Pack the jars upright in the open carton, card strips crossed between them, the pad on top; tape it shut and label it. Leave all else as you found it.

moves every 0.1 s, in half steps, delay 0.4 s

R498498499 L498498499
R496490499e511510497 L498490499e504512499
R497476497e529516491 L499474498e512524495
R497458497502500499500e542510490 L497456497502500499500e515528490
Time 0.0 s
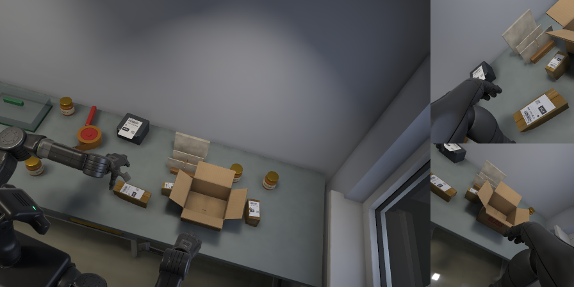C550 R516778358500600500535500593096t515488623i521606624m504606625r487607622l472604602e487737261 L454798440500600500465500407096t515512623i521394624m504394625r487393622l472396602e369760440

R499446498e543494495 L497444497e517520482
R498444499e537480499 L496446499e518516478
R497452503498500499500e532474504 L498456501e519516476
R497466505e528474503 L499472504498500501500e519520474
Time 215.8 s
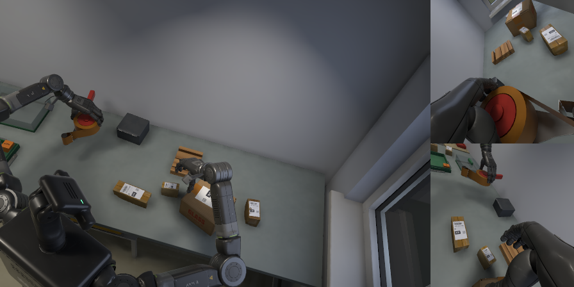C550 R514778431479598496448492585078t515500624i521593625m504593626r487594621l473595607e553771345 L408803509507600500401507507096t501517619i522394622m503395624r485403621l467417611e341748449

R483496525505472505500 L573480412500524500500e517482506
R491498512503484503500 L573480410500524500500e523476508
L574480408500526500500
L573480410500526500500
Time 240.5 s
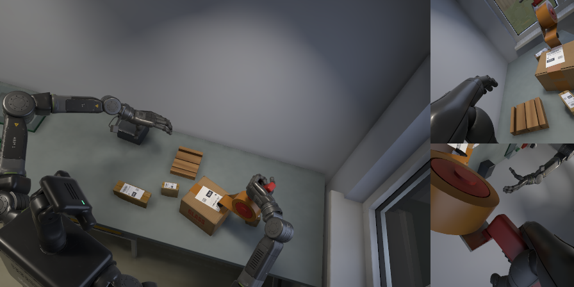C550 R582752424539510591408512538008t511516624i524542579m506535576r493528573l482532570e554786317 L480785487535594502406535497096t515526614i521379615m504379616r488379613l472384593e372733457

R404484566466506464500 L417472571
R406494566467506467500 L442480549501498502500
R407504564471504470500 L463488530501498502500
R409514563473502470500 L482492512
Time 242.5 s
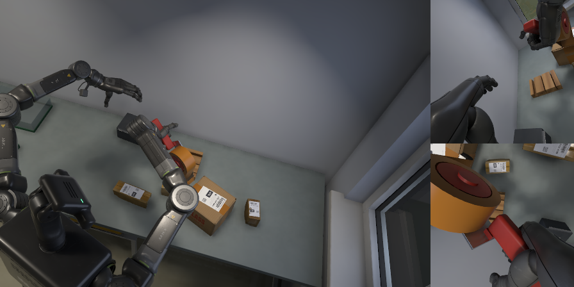C550 R501775484569520570479597493008t513517624i524543579m506536576r493527572l482531569e514752391 L447775515531595503405531491096t515526614i521379615m504379616r488379613l472384593e360738455

R483536508490500489500
R493516502493500494500
hold
hold
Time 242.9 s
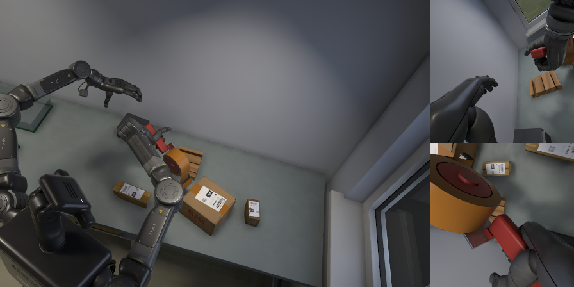C550 R496788488571518568490598484008t513517624i524543579m506536576r493527572l482531568e503754395 L447775515531595503405531491096t515526614i521379615m504379616r488379613l472384593e360738455

R500496494496498499500
R499496496495498497500
hold
R501496496
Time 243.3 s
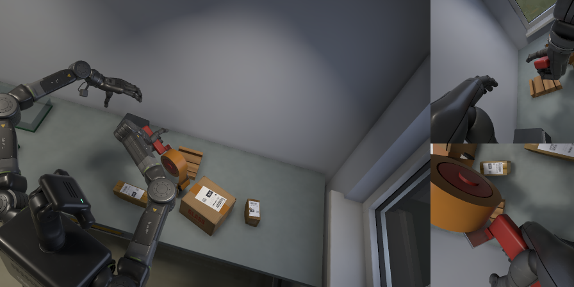C550 R494792489572517568493598482010t513515624i524544579m506536575r493528572l482531568e497757397 L447775515531595503405531491096t515526614i521379615m504379616r488379613l472384593e360738455

hold
hold
R504496493497500497500 L502496494
R504498491 L504496493
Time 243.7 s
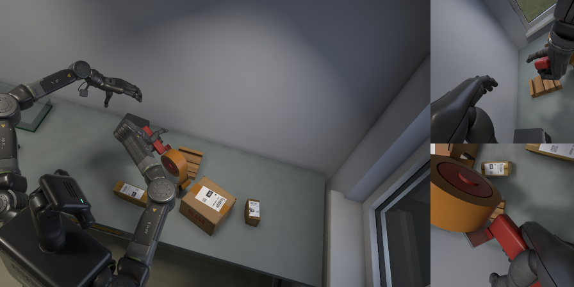C550 R494792489571517568495598481009t513516624i524544579m506536575r493528572l482531568e497757397 L447775515531595503405531492096t515526614i521379615m504379616r488379613l472384593e360738455

R504498493
hold
hold
hold
R509502496495500497500
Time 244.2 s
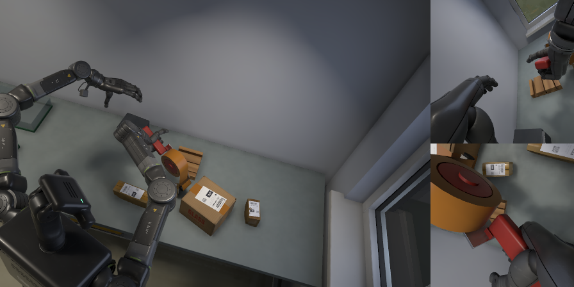C550 R494792489571517568495598481008t513517624i524544579m506536575r493528572l482531568e498757397 L448775515531595503405531491096t515526614i521379615m504379616r488379613l472384593e360738455

R518508496493500494500
R522512495492500492500
R518512494493500494500
R513510491493500494500
R511510490493500494500
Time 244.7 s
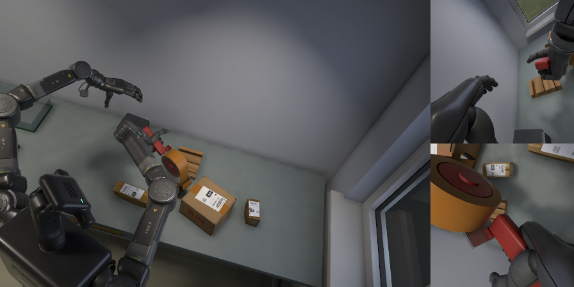C550 R495792489571517568496598480009t513517624i524544579m506536575r493528572l482531568e498757397 L448775515531595503405531491096t515526614i521379615m504379616r488379613l472384593e360737455

R509510490
R509510490495500495500
R509508490495500495500
R511508490493500494500i501501497m500502496r500501496
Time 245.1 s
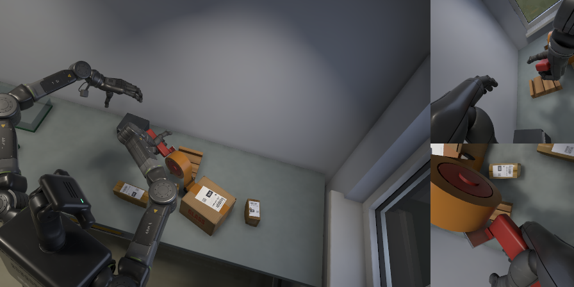C550 R499795488572516567499597477010t513516624i524544579m506536575r493528572l482531568e498759397 L448775515531595503405531491096t515526614i521379615m504379616r488379613l472384593e360737455

R511508490493500494500
R511508490i500502497r500502496
R508504492493498494500
R508500492m500502496
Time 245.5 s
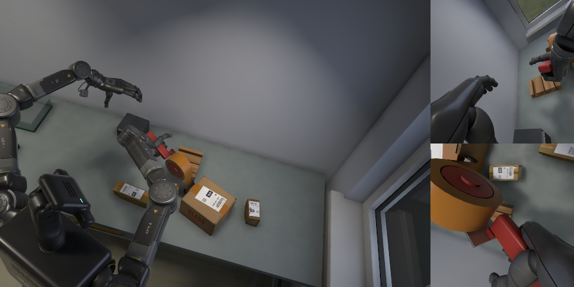C550 R499798488572515567501597477009t514516624i524545579m506537575r493527572l482530568e499760397 L448775515531595503405531491096t515526614i521379615m504379616r488379613l472384593e360737455

hold
hold
R506502493
R506506491
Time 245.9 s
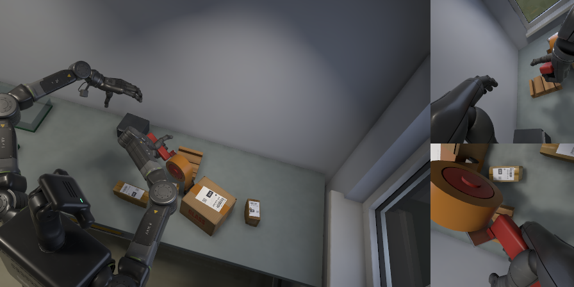C550 R500800487573516567501597476012t514515624i524546579m505537575r493528571l482530567e499762397 L448775515531595503405531491096t515526614i521379615m504379616r488379613l472384593e360737455

R506510491
R506506493
R496488499496496499500
R482466504499494502500
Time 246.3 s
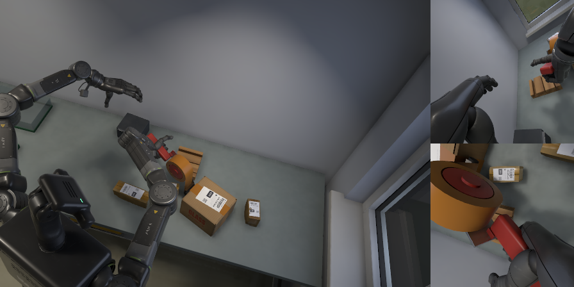C550 R500801487573516567501597476011t514516624i524546579m505538575r493528571l482530567e499762397 L448775515531595503405531492096t515526614i521379615m504379616r488379613l472384593e360737455

R478440505502494507500
R479424503505494512500
R492402498509498519500
R504384493517498523500
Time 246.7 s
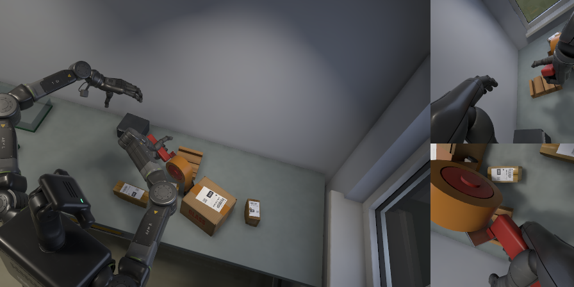C550 R499801487572516567501597476012t514514624i524546579m505538575r493528571l482530567e499763397 L448775515531595503405531492096t515526614i521379615m504379616r488379613l472384593e360737455

R519380484520500528500e555438471
R531388475521500530500e567450464
R547398463524500535500
R558406453527500538500
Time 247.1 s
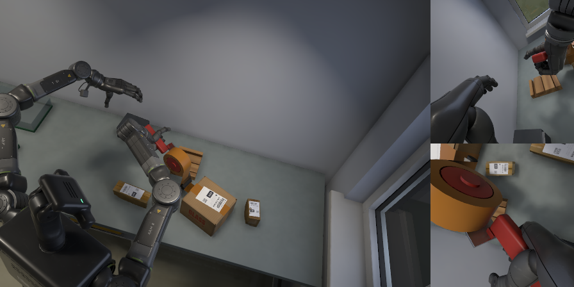C550 R496786489569519570491598483011t514516624i524546579m505538575r493528571l482530567e501756396 L448775515531595503405531492096t515526614i521379615m504379616r488379613l472384593e360737455

R570414444529502541500
R578422440530502543500
R583432435532500544500
R586442434533500546500
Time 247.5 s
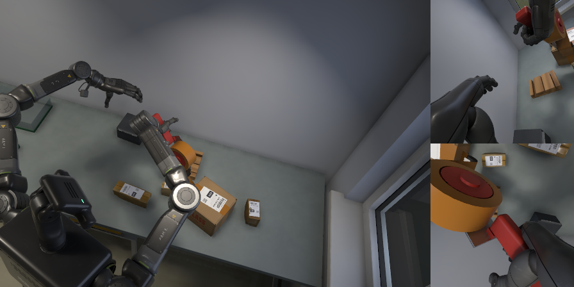C550 R503765484563522574468595499011t514515624i524546579m505538575r493528571l482530567e515747389 L448775515531595503405531491096t515526614i521379615m504379616r488379613l472384593e360738455

R589452430533500546500
R591458429535500548500
R593470427535500548500
R591478429532502550500e546564394 L502496494
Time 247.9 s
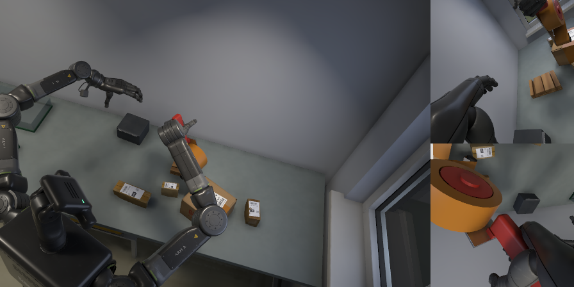C550 R518750472557522579442579520011t514515624i524546579m505538575r493528571l482530568e536749374 L448775515531595503405531491096t515526614i521379615m504379616r488379613l472384593e360738455

R573492441520502549500e531548415 L505496481502504501500
R548502461504502547500e515526450 L512492462501512502500
R511522488480502544500 L523490429503522505500
R482532512462502544500 L534480403502532507500
